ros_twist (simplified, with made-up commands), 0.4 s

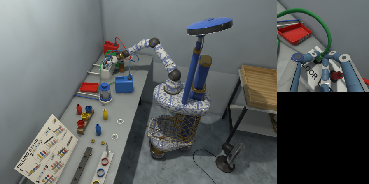R 756 -115 151, 82 35 -45, 39 -92 -1, 8, tips 0 -17 145, 9 5 142, 0 9 141. Base. Camera 108 1546 1415, 13 -72 -68, -98 -20 3

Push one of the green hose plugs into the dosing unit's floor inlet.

twist: {linear: {x: -0.001, y: 0.005, z: -0.040}, angular: {x: 0.02, y: 0.03, z: 0.01}}
gripper: {position: 0.042}
thumb: {thumb_x: 0.000, thumb_y: 0.000, thumb_z: 0.000}
index: {index_x: 0.000, index_y: 0.000, index_z: 0.000}
middle: {middle_x: -0.001, middle_y: 0.003, middle_z: 0.003}
cmd_vel: {linear: {x: 0.000, y: 0.000}, angular: {z: 0.000}}
